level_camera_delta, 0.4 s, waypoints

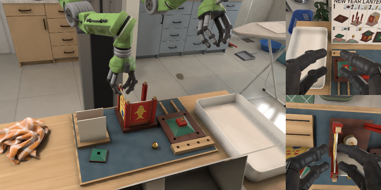R -40 501 722, 1 100 1, 91 -2 41, 15, tips 18 -16 146, 18 16 147, -18 16 147, -18 -15 147. L 283 288 746, 21 76 -61, -94 0 -33, 22, tips 18 18 146, 18 -19 146, -18 -19 146, -18 19 146. Base. Camera 679, 5 59 81, 100 -8 0

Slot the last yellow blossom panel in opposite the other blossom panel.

R460490470499446501499t500501499i500499499m500499499r500500500 L500500500500499500499t500500500i500500500m500500500r500500500 B500500500
